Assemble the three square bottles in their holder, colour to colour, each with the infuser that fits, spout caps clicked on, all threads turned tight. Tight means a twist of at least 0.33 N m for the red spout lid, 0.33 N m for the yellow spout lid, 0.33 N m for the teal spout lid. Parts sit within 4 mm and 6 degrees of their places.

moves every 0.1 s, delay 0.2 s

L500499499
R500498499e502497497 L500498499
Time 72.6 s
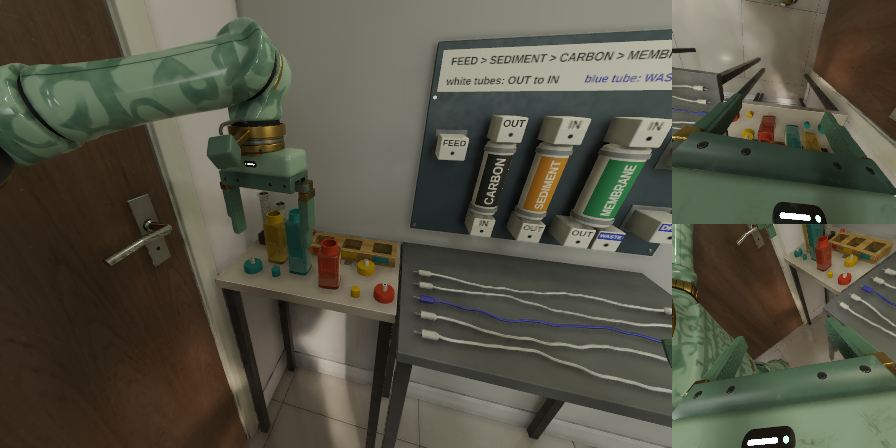C527 R558543272428549549563515576110e621582224 L476549333499600500407500537110e411510307 E521527

R499494498e505489490 L499493499e500492497
R499488498e506480483 L499487498e500485494
R499482497e506474480 L499481497501500500500e500478492
R499478497501500500500e505470480 L499478498e501475492
R500474499e504466483 L500474499e502473491
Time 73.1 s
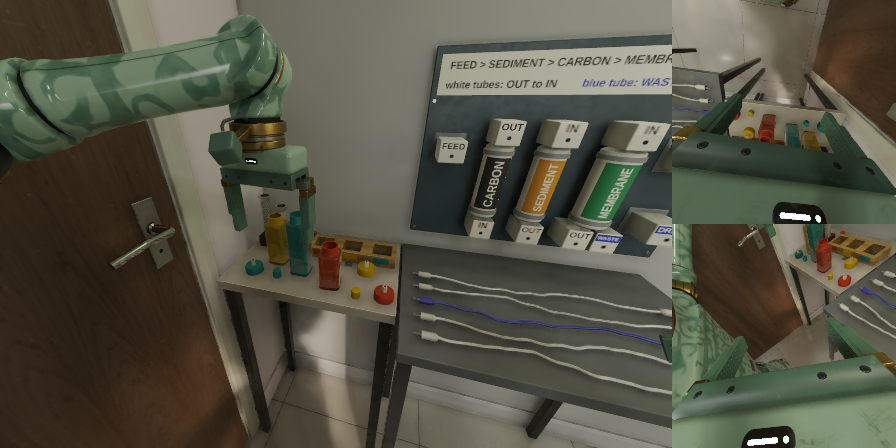C527 R559543273428549549563515576110e623581222 L477548335500600500407500537110e412510307 E521527

R500472500e504464486 L500472500e503472491
R500474499e502468488 L500475499e502475492
R500477499e500472489 L500478499e502477494
R500479499e499473489 L500478500e501477494
R500478500e500473489 L500477500e501476494
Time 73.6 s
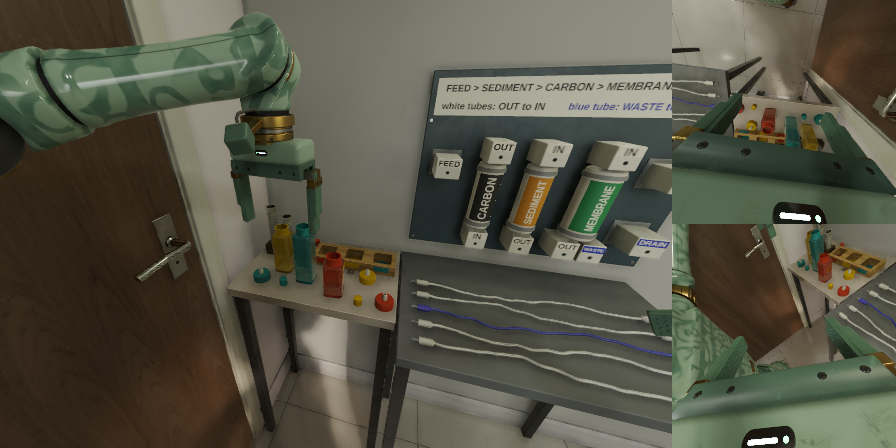C527 R561541278428549549563515576110e627575220 L479546340499600500407499537110e415508308 E521527

R500479500e499473489 L500479499e501478494
R500479500e499473490 L500479499e501477494
R500478499e499473491 L499478500e501477494
R500476499e499472492 L499477500e502477494
R500477500e499472492 L500477500e502477495
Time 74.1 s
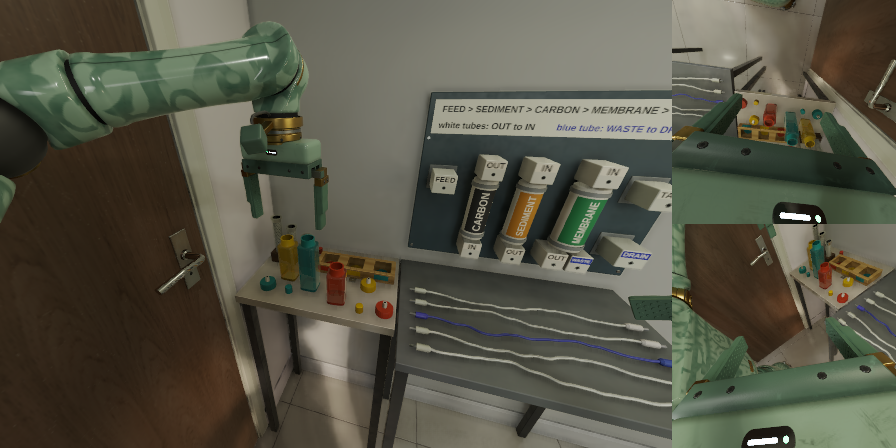C527 R563542283428549549563515576110e629573219 L481547345499600500407499537110e419508311 E521527

R500478500e499472492 L500477500e502477495
R500478500e499473492 L500478500e502477495
R500477500e499473493 L500477500e502477495
R500477500e499472493 L500477500e503477496
R500478500e499473493 L500478500e502478496
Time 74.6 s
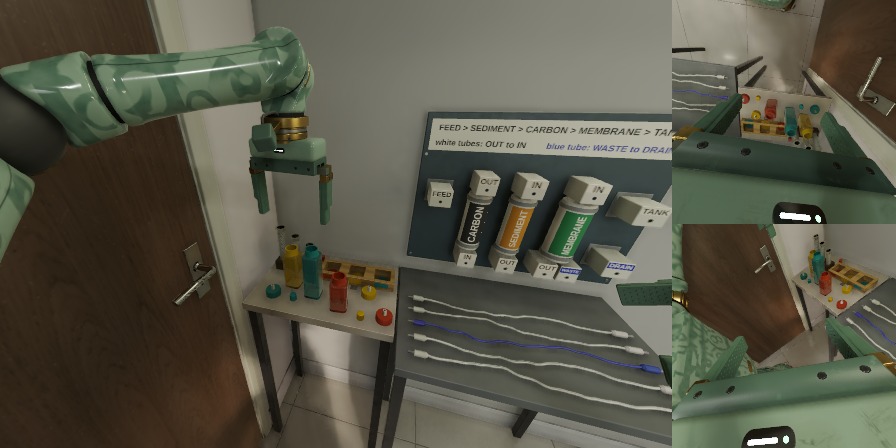C527 R565542288428549549563514577110e630571220 L482547349499600500407499537110e422507312 E521527

R500479500e499473493 L500479500e502478496
R500478500e500473493 L500478500e502478496
R500479500499500501500e500473493 L500479500e502479497
R500483500e500476492 L500484500e502482498
R500488500e500480491 L500489501e501486499
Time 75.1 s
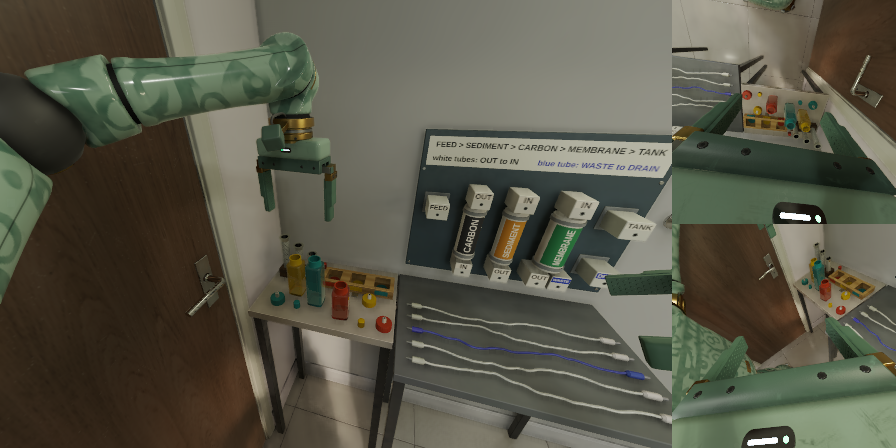C527 R566543292428549549563515577110e631568220 L484548354499600500407499536110e425508314 E521527

R500494500e500488494 L500494501e501492500
R500498500e500495497
hold
hold
hold
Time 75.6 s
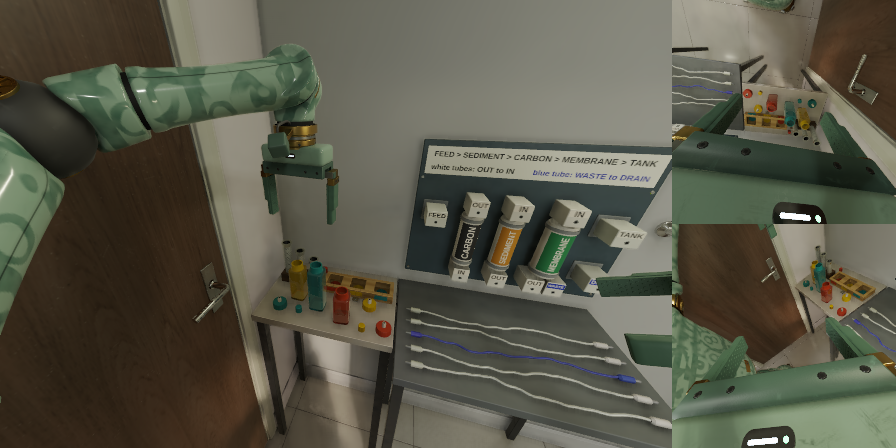C527 R567545294428549549562516577110e632566218 L485550356499600500407499537110e426508316 E521527

R500500500501500500462 L501500498499501500500
R500506506504498503500 L507506496499506500500
R500514513508495508500 L514513493500512501500
R501524523515495514500 L522522488500520501500
R503532530520498520500 L529528484499526500500
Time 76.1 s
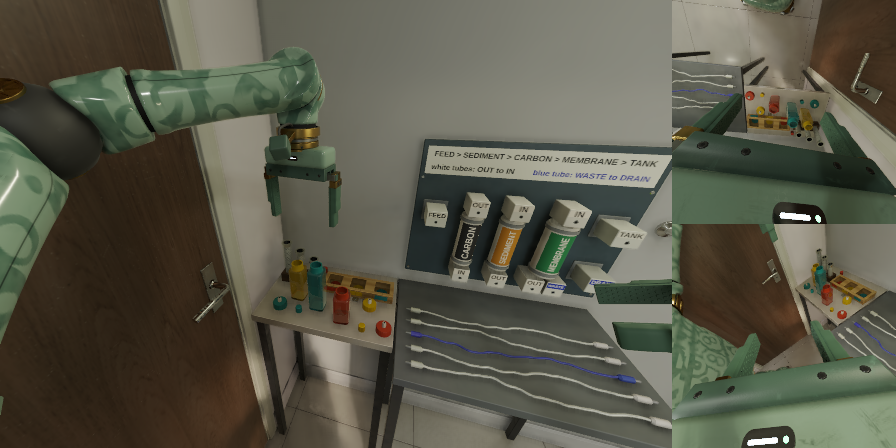C527 R567547296426545549560514578072e631568218 L487552355499600499409500542110e427508316 E521527

R505536537522507526500 L536531478498531498500
R507534541522515531500 L541532473498534495500
R511523539518522534500e433576494 L543530468497534492500
R516511535513526535500e426565498 L544528465495532490500
R523500529509528535500 L544526463493528486500
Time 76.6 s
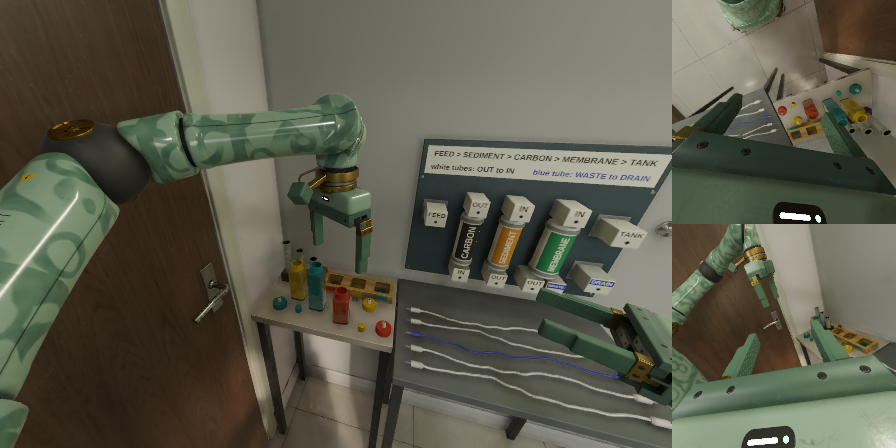C527 R570563313423492563562511577072e616598214 L504567344502600497442504581110e433517322 E521527

R531494523507529536500 L545526462491523483500
R540490516506529536500 L545527462487516481500
R546488510505529534500 L544529463484509479500
R545489504504526528500 L539531470482499480500
R540491499503522523500 L533532476480492483500
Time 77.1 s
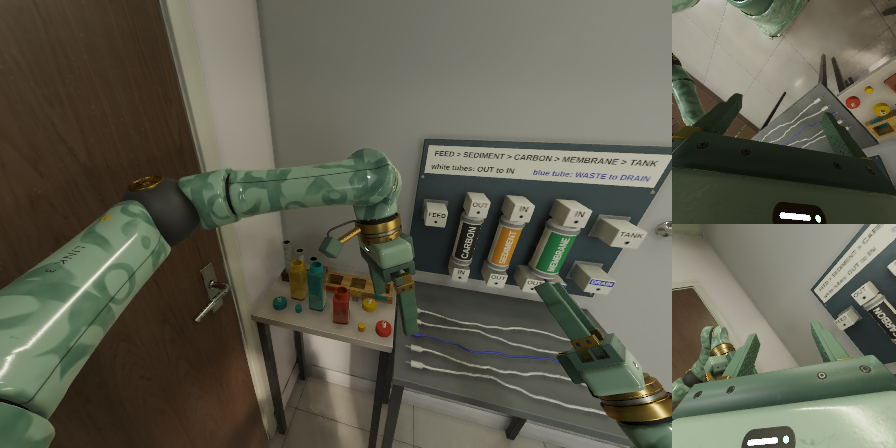C527 R586563326482449584576547545072e580622216 L527582324524594476484528594110e442534328 E521527

R533494497501518518500e538491491 L530536481478485486500
R529501497497516514500e562484486 L528543485477479488500
R528514499491514511500e549484490 L525549489476474491500
R526526502485514509500e529489495 L520551491475472493500
R521534504479513507500e523489497 L514553492475471495500
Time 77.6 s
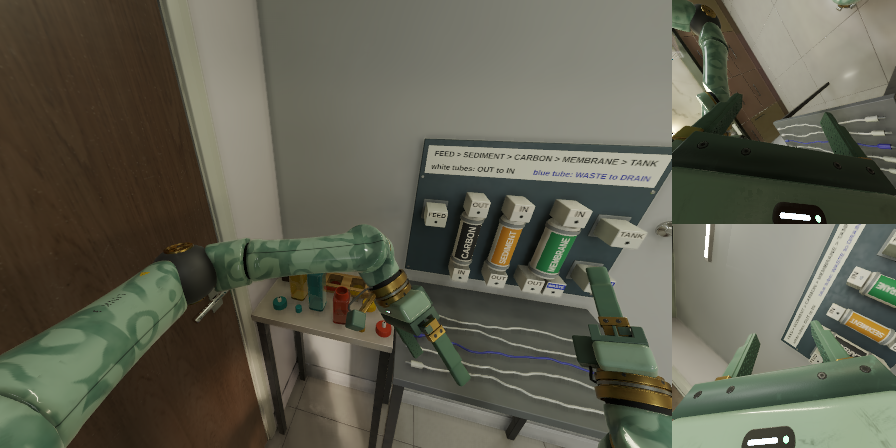C527 R604563326529451582567572519072e583621214 L544601313554570454477565573110e442561328 E521527

R518541503473511505500 L511555491476471497500
R515545501467508502500 L509555488476470498500
R511547499463505499500 L507555485476470498500
R505545496460501495500 L504553481475471497500
R499541493459497492500 L502549477475472496500
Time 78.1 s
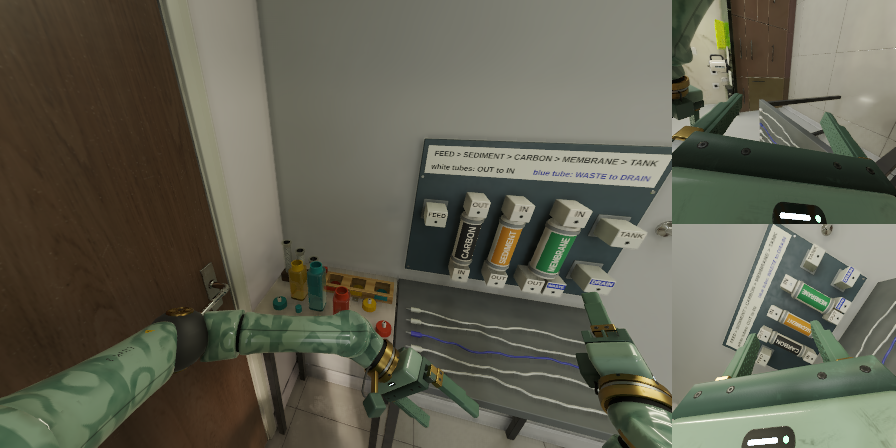C527 R614582327549492587560575473072e597614212 L551628307580547463458588521110e437586318 E521527

R494535490459491490500 L500543476475472495500
R490528489460485489500 L497536476476473493500
R484520488462480488500 L490534481478474493500
R478514487464475489500 L480535488480474495500
R472510485467471492500 L468541495481474499500
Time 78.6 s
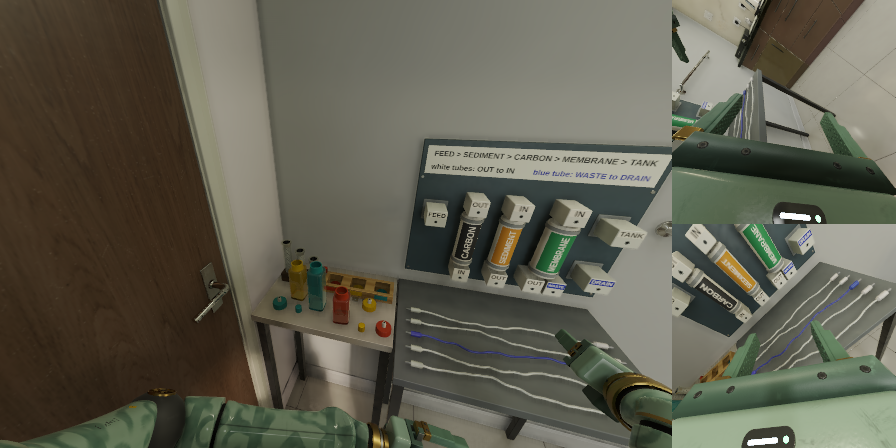C527 R612600323542545579576530443072e611603215 L552650295595528489470588464110e432608299 E521527

R468506484470468494500e515476516 L458547497482473502500
R464502481472465497500e512478516 L452551496481474503500
R461499478474464500500 L449551494480474503500
R462496476478466502500 L453546491480476502500
R467494476482470503500 L460538488481479500500
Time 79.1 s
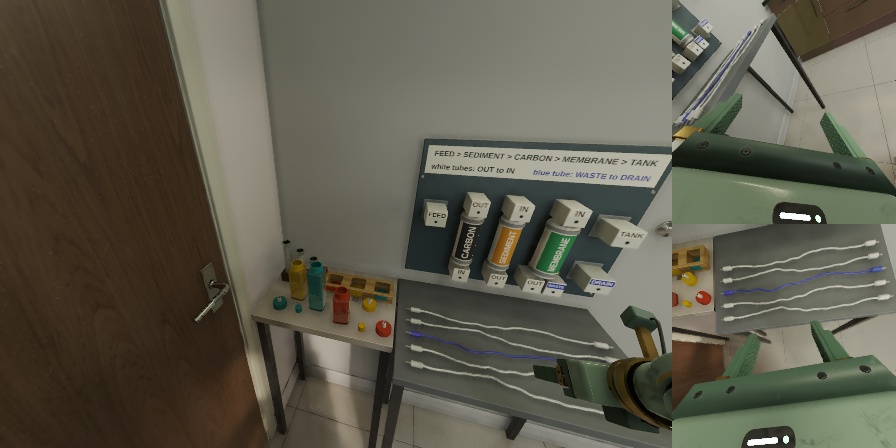C527 R597604315512580559599496487072e620590222 L533672293592531523495570428110e423623258 E521527

R475493479486476503500 L471528488483483498500
R482494485490482503500 L481519490487488498500
R489496491494489503500 L490511493492493498500
R494498496 L495504497497496499500
R498499499
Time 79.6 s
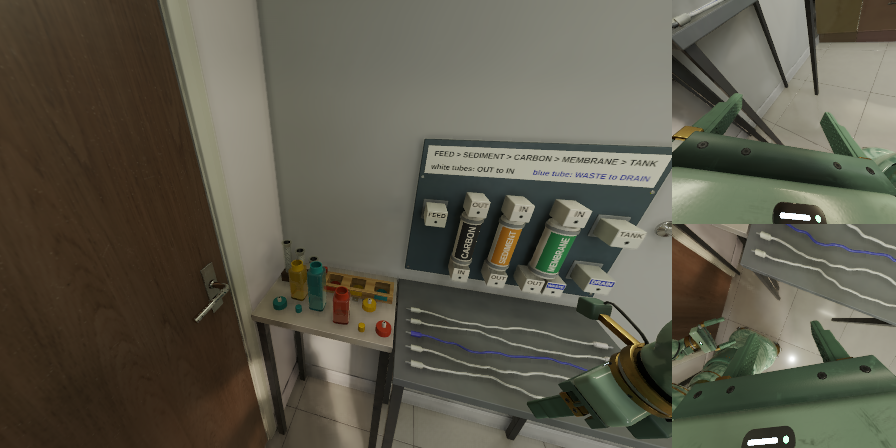C527 R583602305488592536595500532072e624581228 L517687288583539539519547414110e426622232 E521527

hold
hold
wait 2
B502500502
B505501505
B508502509
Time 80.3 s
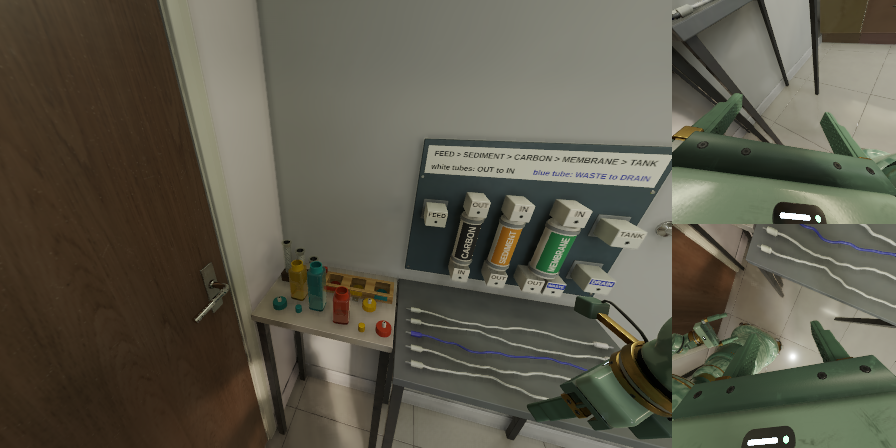C527 R582601305486593535594502533072e624581228 L517688288582539541521545414110e427621230 E521527

B511503513
L500500500 B514503517
B518504521
B521505525
B524506528
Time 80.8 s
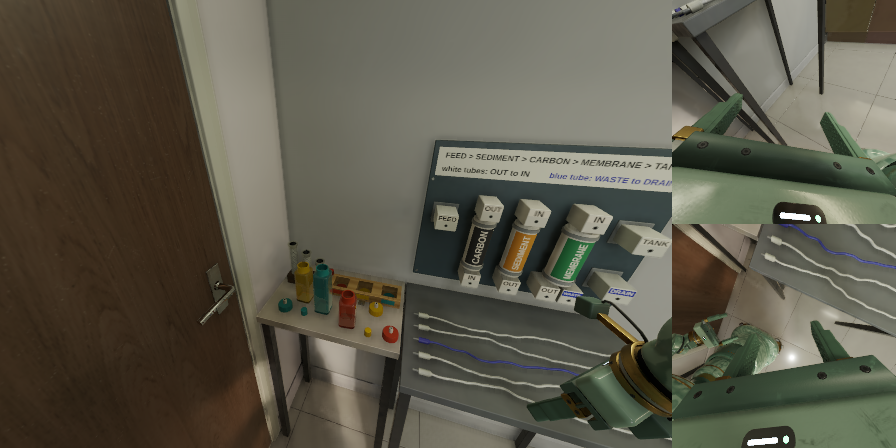C527 R583601305486593535594502533072e624581228 L517688288582539541521545414110e427621230 E521527

B526506530
B528507533
B530508536
B532508538
B534508539
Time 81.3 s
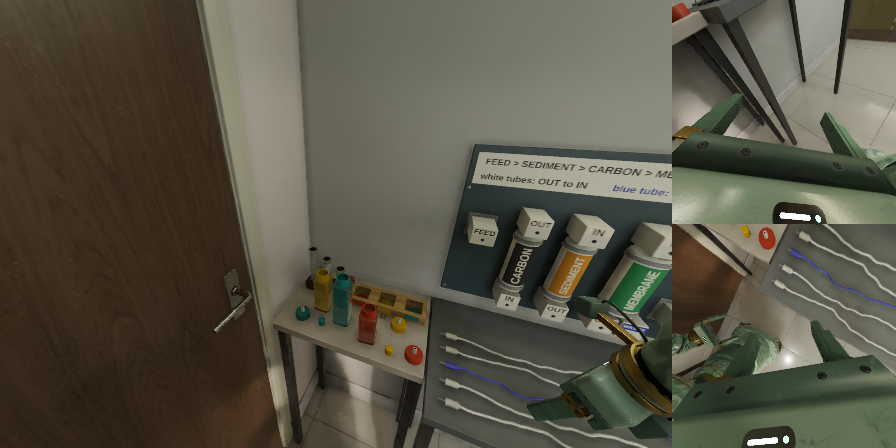C527 R582601305486593535594502533072e624581228 L517688288582539541521545414110e427621230 E521527

B535509541
B536510542
B537510543
B537509543
B537509543
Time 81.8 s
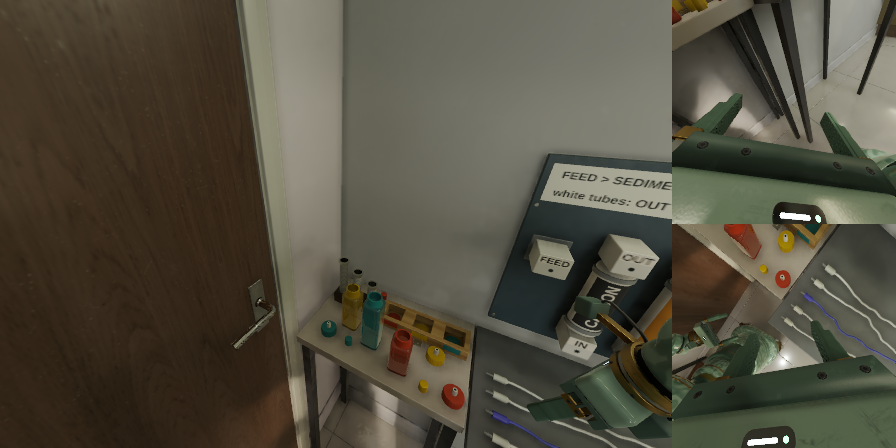C527 R582601305486593535594502533072e624581228 L516688288582539541521545414110e427621230 E521527

B537509543
B536509543
B535509541
B533509539
B532508537
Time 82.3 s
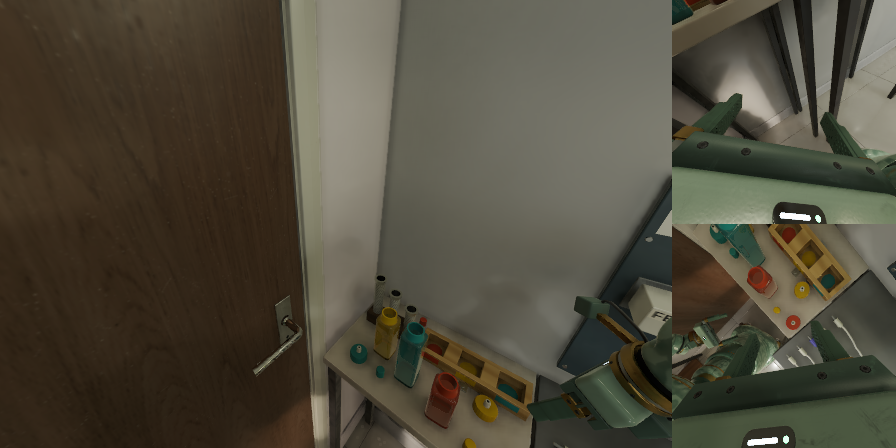C527 R582601305486593535594502533072e624581228 L517688288582539541521545413110e427621230 E521527

B530507536
B528507533
B526507530
B524506527
B521505524
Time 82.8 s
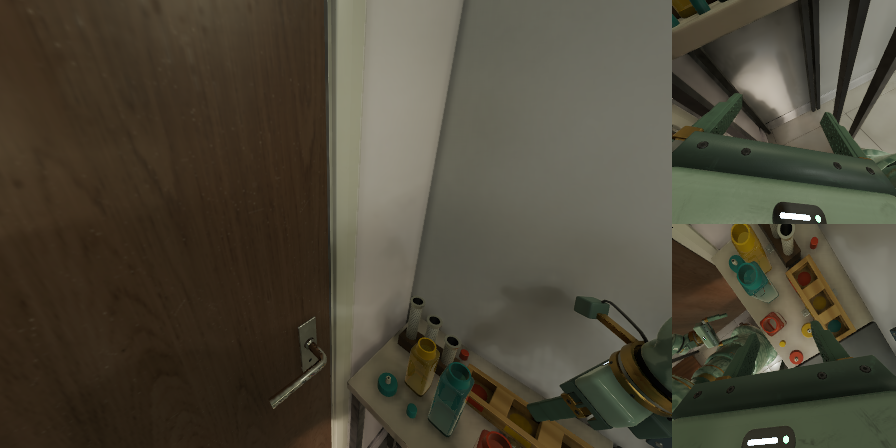C527 R582601305486593535594502533072e624581228 L516688288582539541521545413110e427621230 E521527

B517504521
B514503517
B511502513
B508502509
B504501505
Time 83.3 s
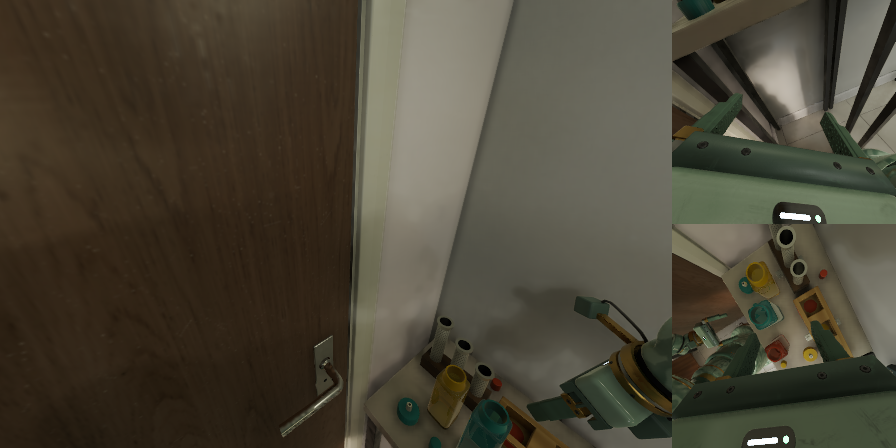C527 R582601305486593535594502533072e624581228 L517688288582539541521545413110e427621230 E521527

hold
hold
hold
hold
hold
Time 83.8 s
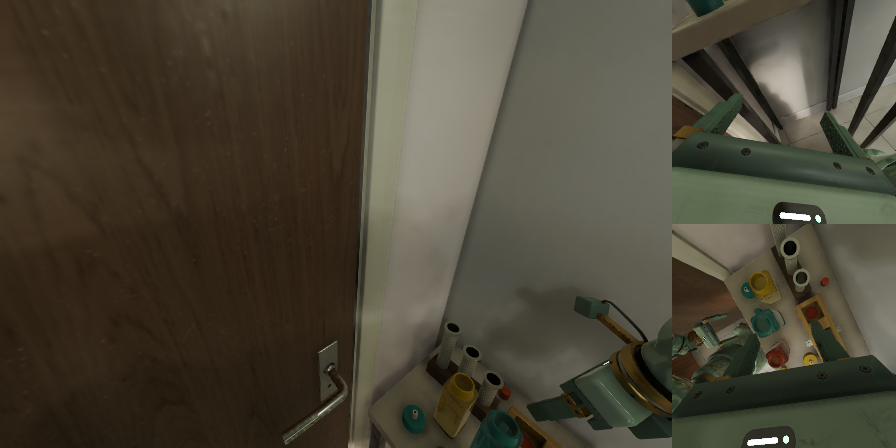C527 R582601305486593535594502533072e624581228 L517688288582539541521545414110e427621230 E521527

hold
hold
E494503
E474512
E443526
E408542
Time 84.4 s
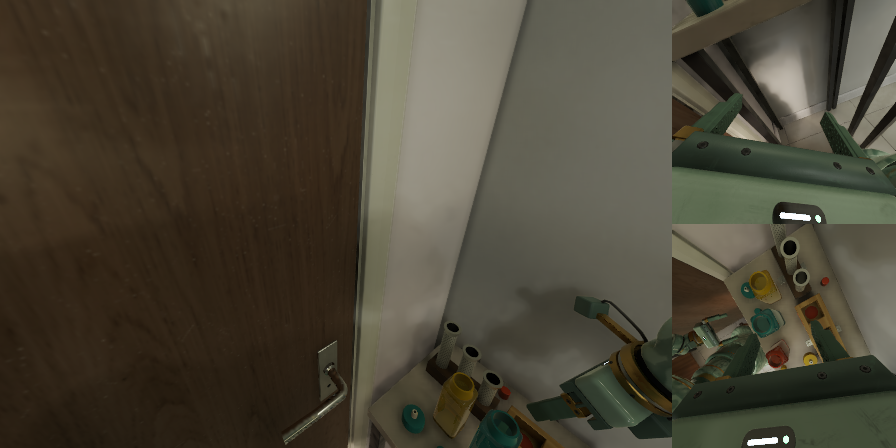C527 R582601305486593535594502533072e624581229 L516688288582539541522545414110e427621230 E521527

E379555
E361563
E356566
E365562
E386552
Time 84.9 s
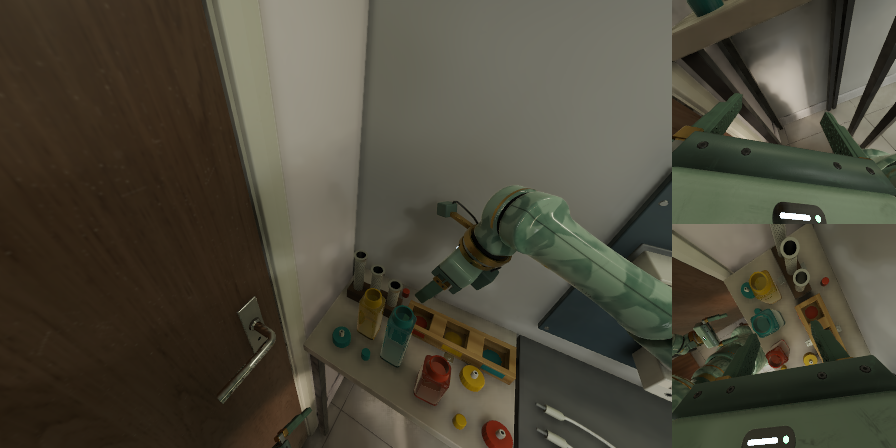C539 R540597335472593525570502572072e611576285 L488683290555539573558545432110e434617198 E494539

E419537
hold
hold
hold
hold
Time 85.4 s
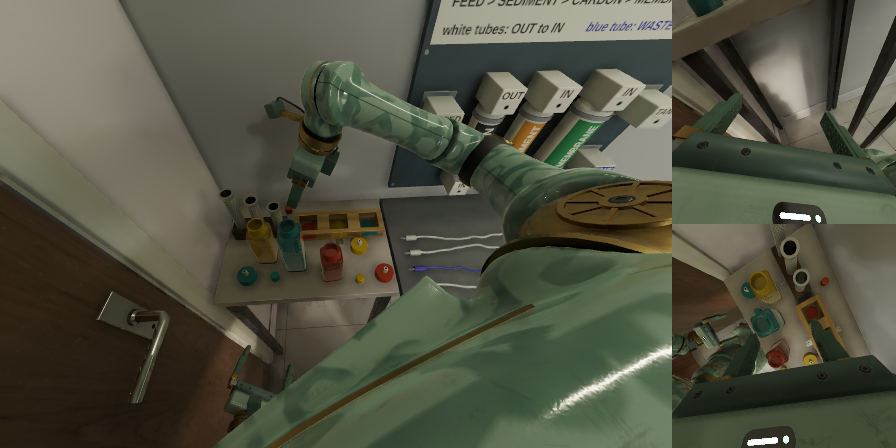C553 R477592342463593506521502598072e564571338 L458678277508539592585545473110e461612171 E462553

hold
hold
hold
R495499493500495501500
R489500486501490501500
R483510479501484502500
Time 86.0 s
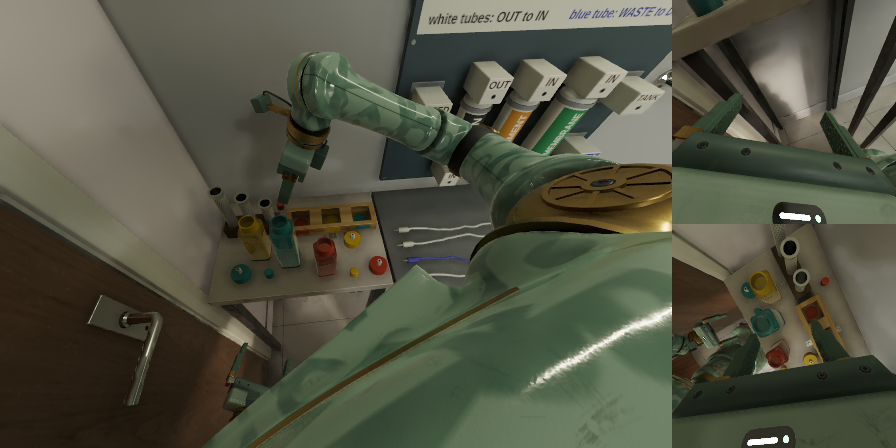C554 R475592342463593505518502598072e562571340 L457678276506539592586545475110e462612170 E461554

R481521476501482503500
R485524479501484502500
R490520486501489502500
R495514493
R498509497500498501500
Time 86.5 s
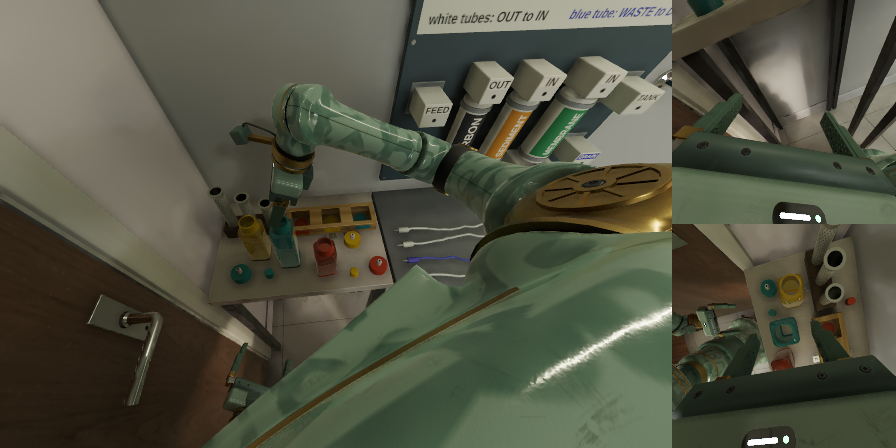C554 R467599332460591497491500600072e556578337 L457678276506539592586545475110e462612170 E461554

hold
R500501500
hold
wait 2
R500507500501501500500
R500515500501503500500
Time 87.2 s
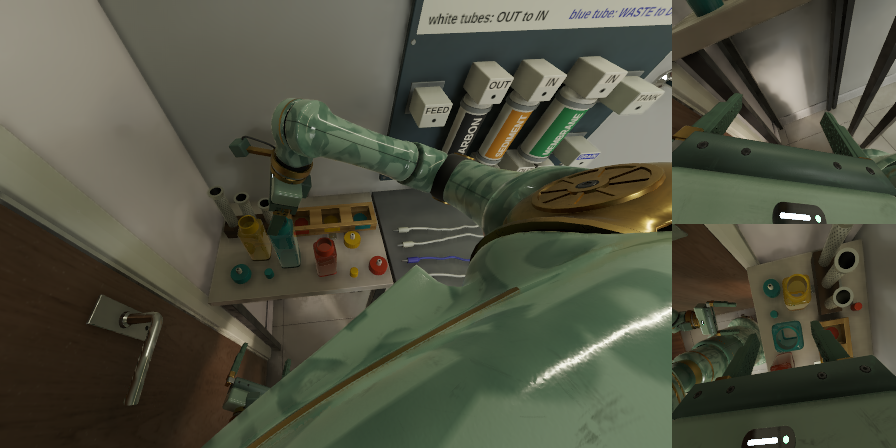C554 R466603331459591496488499599072e555582335 L457678276506539592586545475110e462612170 E461554

R500523500e503516488
R500528500
R500530500500501500500
R500529500
R500523499
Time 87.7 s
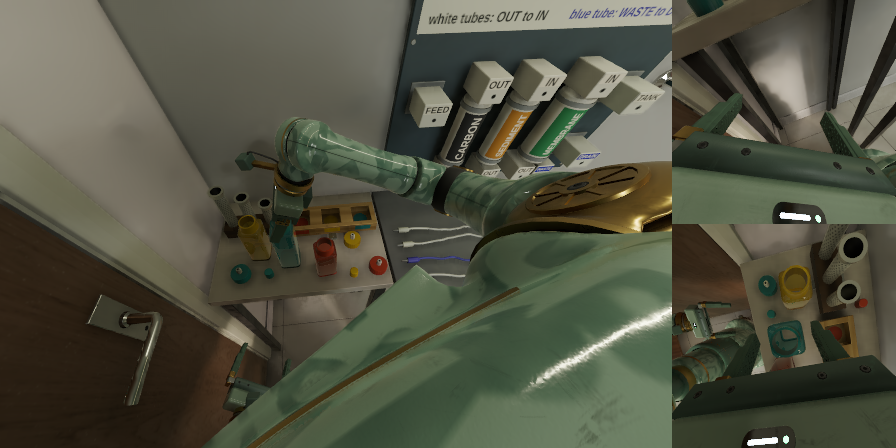C554 R465612331459591497491499600072e557587330 L457678276506539592586545475110e462612170 E461554

R501517499500500500500
R501508500
hold
hold
R500500500500500500470
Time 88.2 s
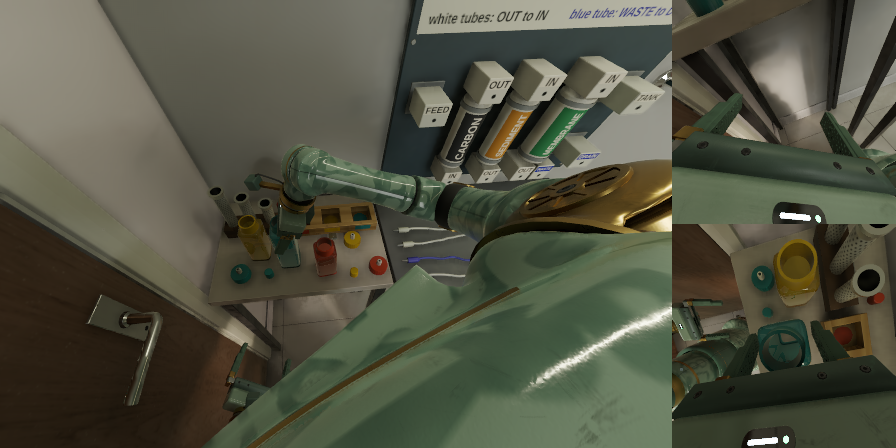C554 R466622331459591498491499600072e558592326 L457678276506539592586545475110e462612170 E461554

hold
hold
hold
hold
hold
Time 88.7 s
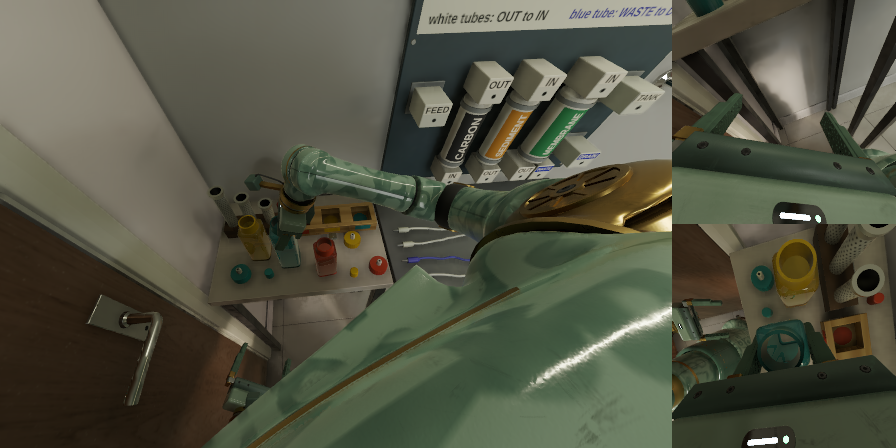C554 R466623331459591498491499600052e559592326 L457678276506539592586545475110e462612170 E461554

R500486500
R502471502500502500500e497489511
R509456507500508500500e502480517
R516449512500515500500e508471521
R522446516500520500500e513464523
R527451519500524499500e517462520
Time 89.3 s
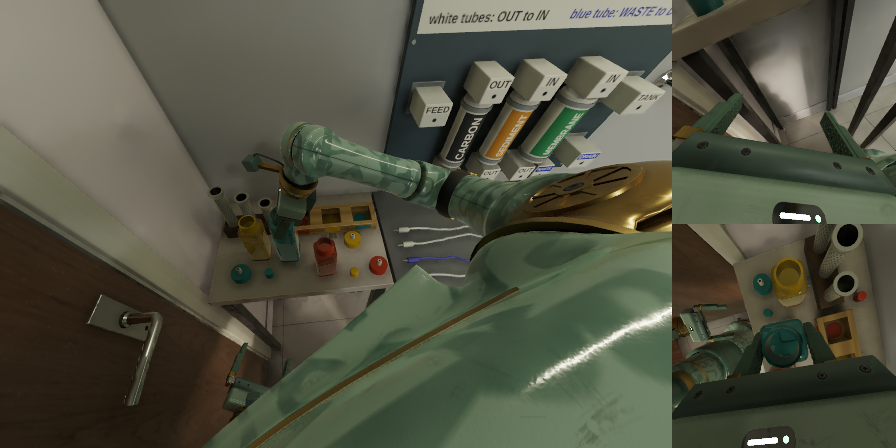C554 R468609333458591501499499600053e559588330 L457678276506539592586545475110e462612170 E461554

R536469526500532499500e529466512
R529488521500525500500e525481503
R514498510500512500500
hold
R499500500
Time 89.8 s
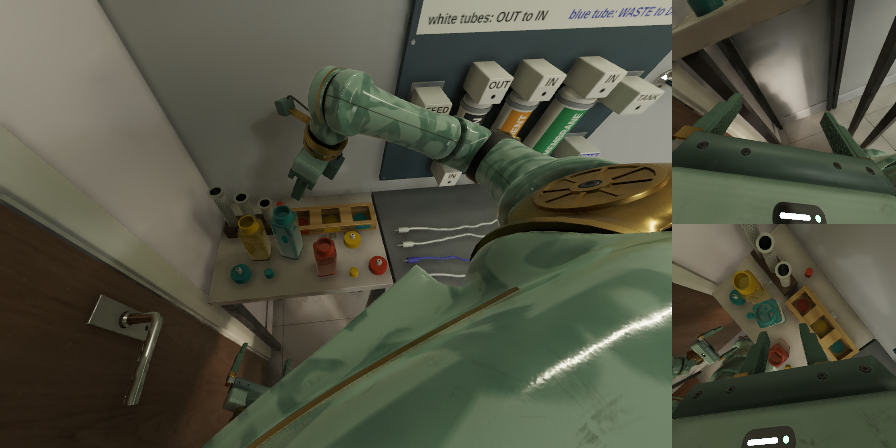C554 R482593343462591517540500592042e569572337 L457678276506539592586545475110e462612170 E461554

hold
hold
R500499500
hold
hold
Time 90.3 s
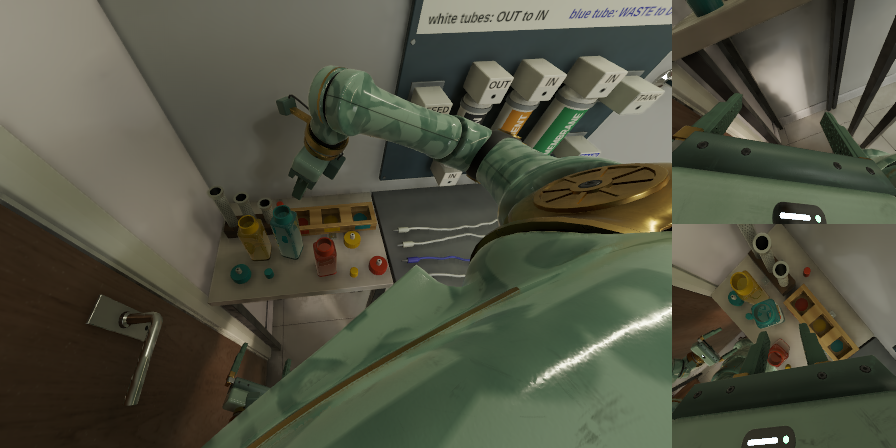C554 R482593343462591517541499591042e570572337 L457678276506539592586545475110e462612170 E461554

hold
R492498498500498500531
R482499495500496500500
R472508493500494500500
R467517492500492501500
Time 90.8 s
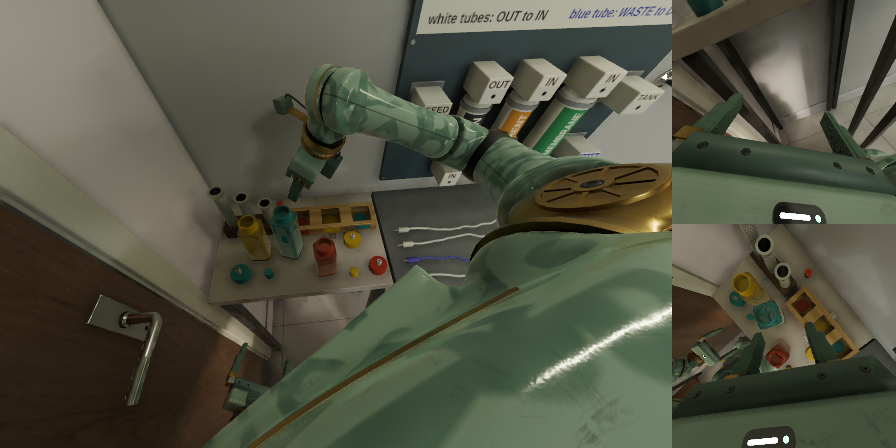C554 R479592342462591517539499592071e568572338 L457678276506539592586545475110e462612170 E461554

R472520492500493501500
R481519494500495501500
R491514497
R497509499
R499504500500500500500
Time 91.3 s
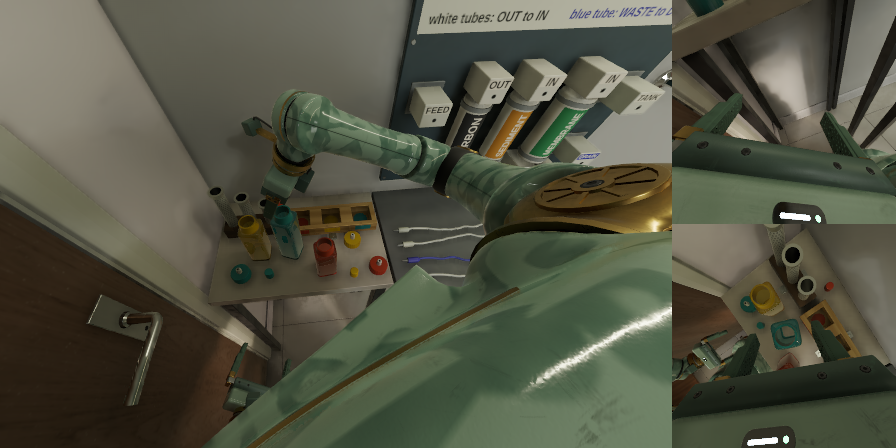C554 R467601339460591512529500596073e556579336 L457678276506539592586545475110e462612170 E461554

hold
hold
hold
hold
R501507500
R501515499
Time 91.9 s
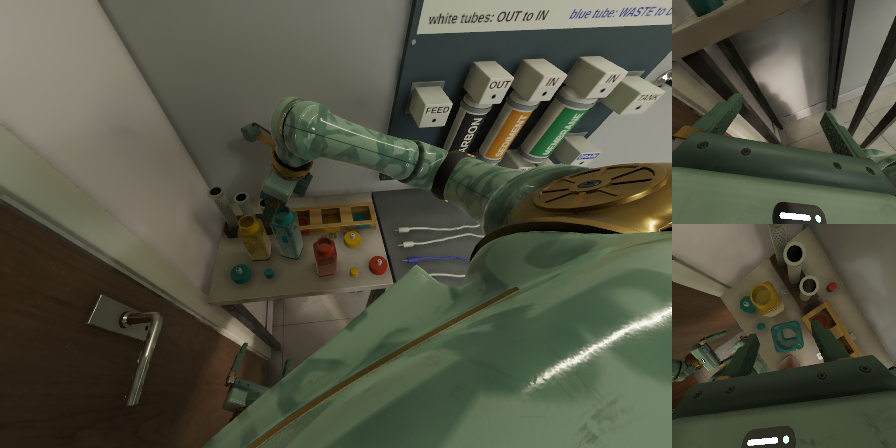C554 R466602339460591512529500596073e555581335 L457678276506539592586545475110e462612170 E461554

R501524499e504516488
R500528500
R500530500
R500529499
R500524499
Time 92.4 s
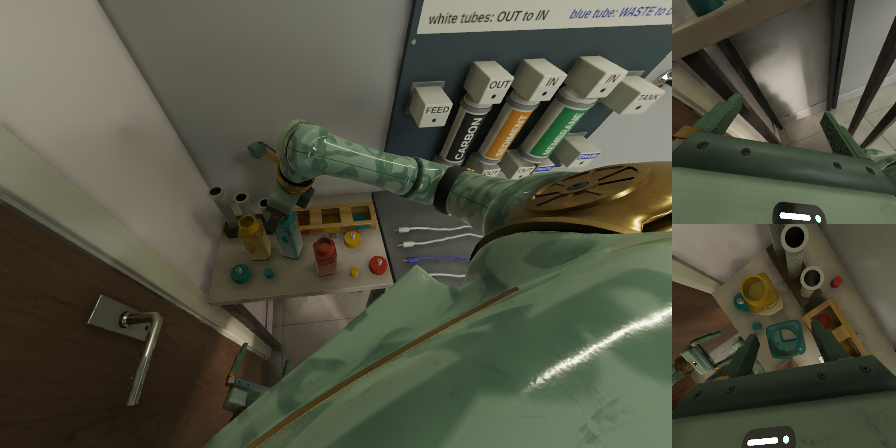C554 R466613339460591512529500596073e557586331 L457678276506539592586545475110e462612170 E461554

R500517500
R501508500
hold
hold
R500499500500500500469
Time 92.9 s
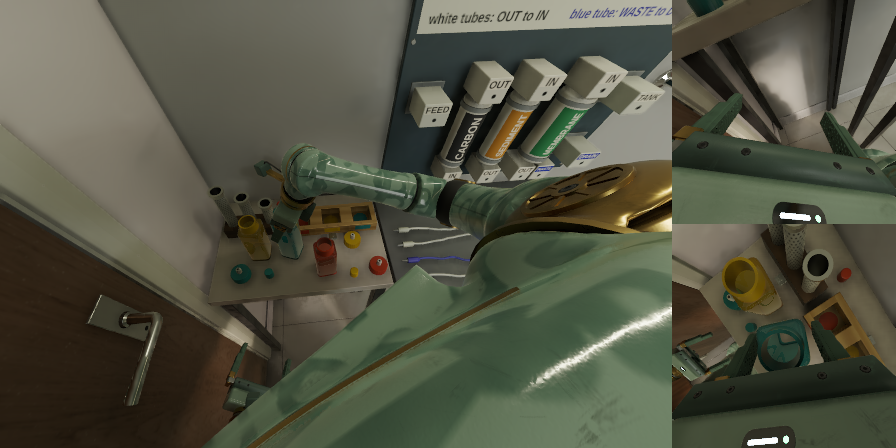C554 R466622339460591513529499596073e559591327 L457678276506539592586545475110e462612170 E461554

hold
hold
hold
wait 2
R500487499
R501472500500502500500
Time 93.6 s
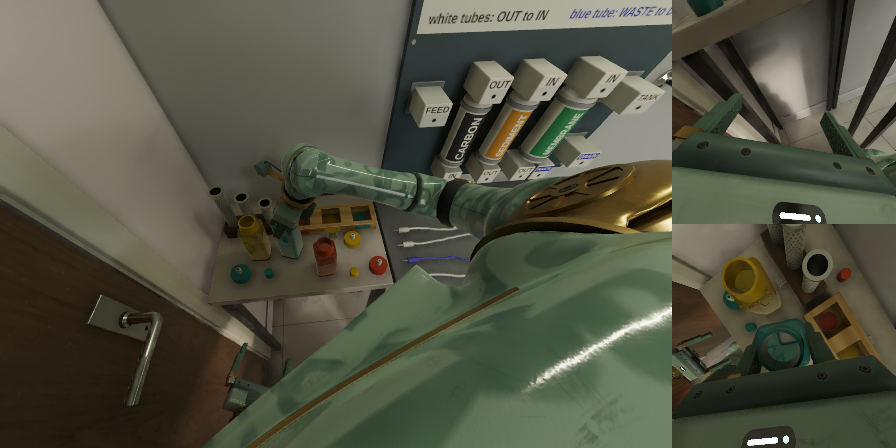C554 R466622339460591513529499596052e559591327 L457678276506539592586545475110e462612170 E461554

R508461505500506500500e501484513
R519460511500513500500
R535473520500523500500
R548489528500532500500
R555499532500536500500e543483497
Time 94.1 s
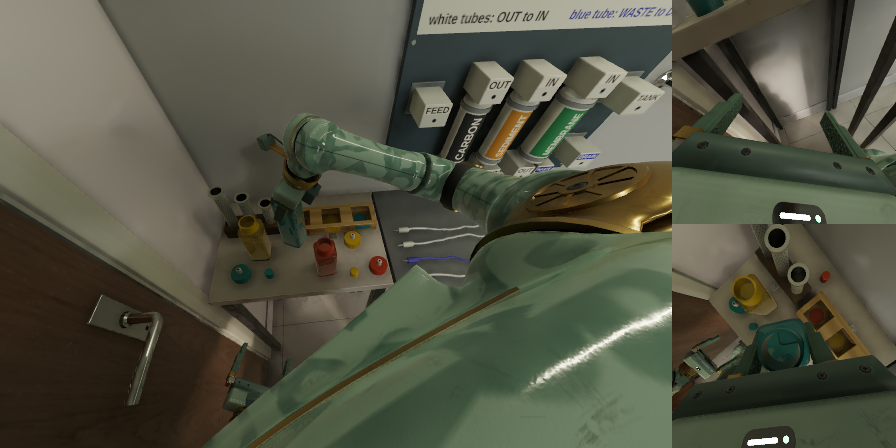C554 R472607342461591518541500591052e560585332 L457678276506539592586545475110e462612170 E461554

R556500532500537499500e540481496
R556500531500537499500e537478496
R556499531500537499500e536476495
R552500528501534499500
R545501524501529499500
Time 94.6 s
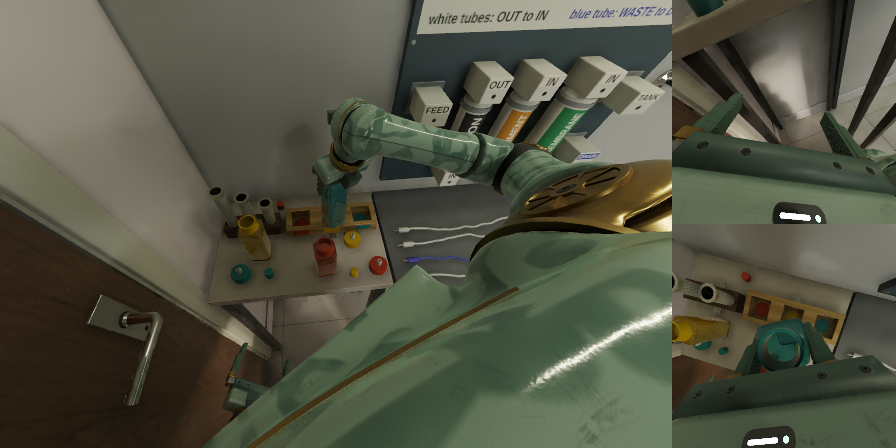C554 R500606358478591536587501549052e580574331 L457678276506539592586545475110e462611170 E461554

R532506517500521500500
R520511511500513500500
R510511505500507499500
R504508501
hold
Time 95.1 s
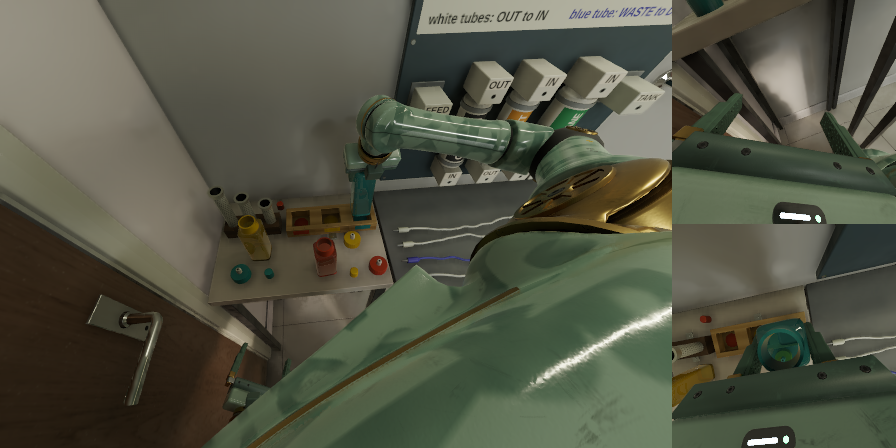C554 R517610368494591541599502511052e591565329 L457678276506539592586545475110e462612170 E461554

hold
hold
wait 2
R499503500
R499507501501500501500
R500512501
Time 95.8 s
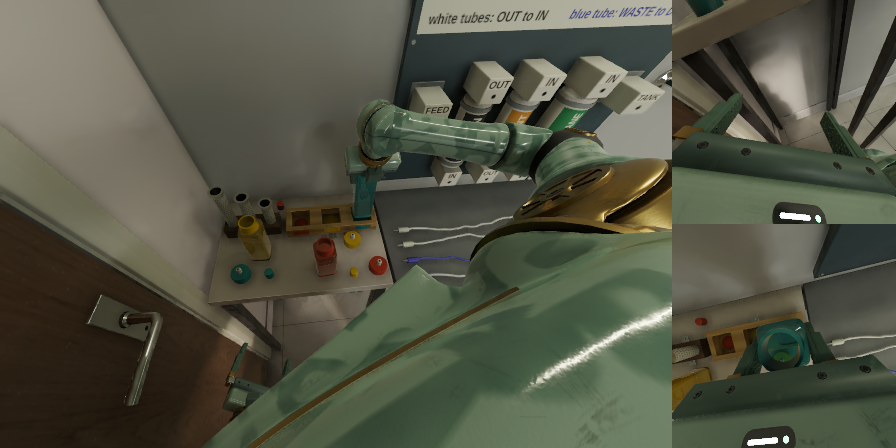C554 R518611368495591541600501510052e591566328 L457678276506539592586545475110e462612170 E461554

R500514500
R500515499
R500515499
R499513500
R499509500
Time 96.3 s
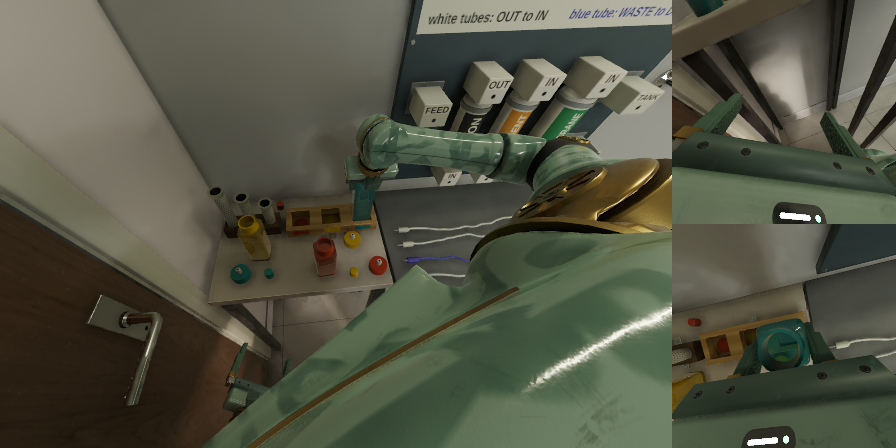C554 R518618368495591542599501510052e591568327 L457678276506539592586545475110e462612170 E461554

hold
hold
hold
R500500500500500500500
hold
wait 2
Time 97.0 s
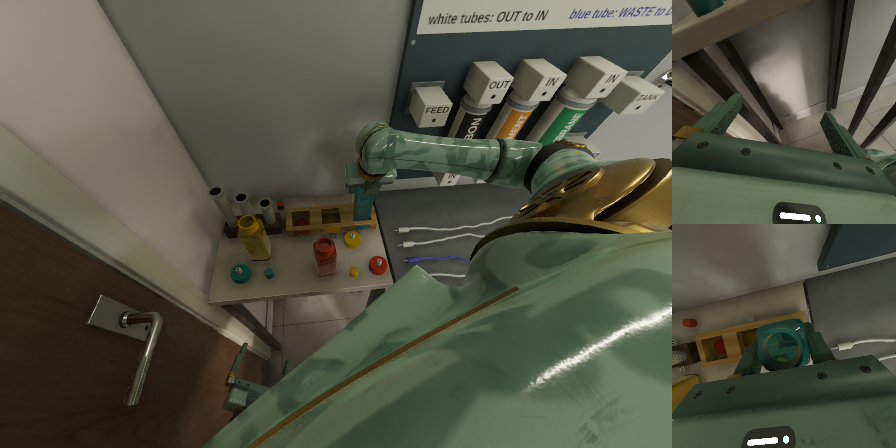C554 R518621368495591542600501510052e591570327 L457678276506539592586545475110e462612170 E461554

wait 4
R500499500500500500514
R500500500
hold
hold
hold
R500492499
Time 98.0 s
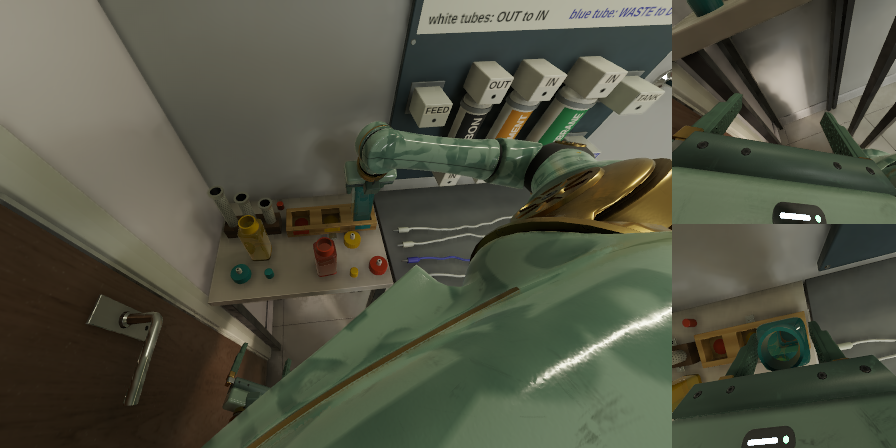C554 R518621368495591542600501510066e591570327 L457678276506539592586545475110e462612170 E461554

R500480499
R499463500
R499450500500500500507
R493455489
R483473471499498500500
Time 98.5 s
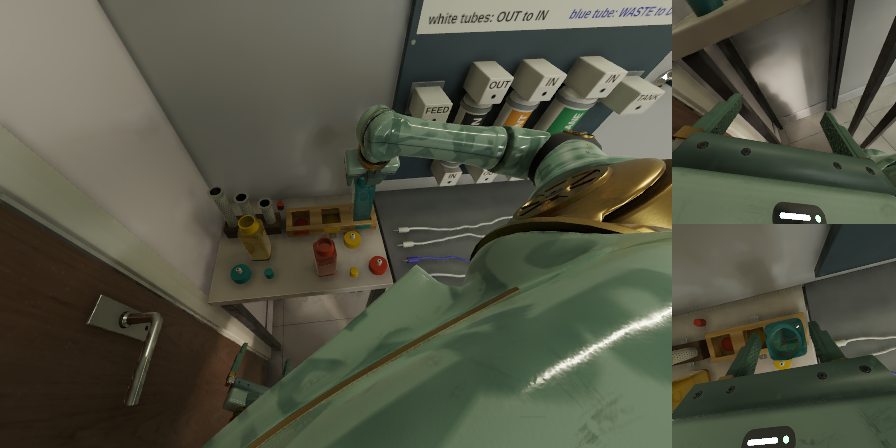C554 R518610368495591542600501510066e591566328 L457678276506539592586545475110e462612170 E461554

R474494458499497500500
R469509453499496500500
R468518452500497500500
R469522452500497500500
R471521455499497501500e464530499
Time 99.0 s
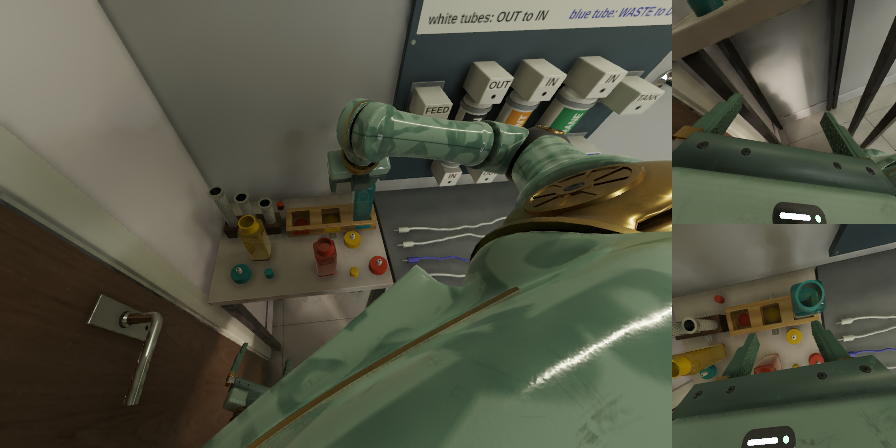C554 R506603351493591541599502514073e583568333 L457678276506539592586545475110e462612170 E461554

R475519460499497501500e467527496
R480517468499497500500e473521495
R486516478500498500500
R492513486
R496510492
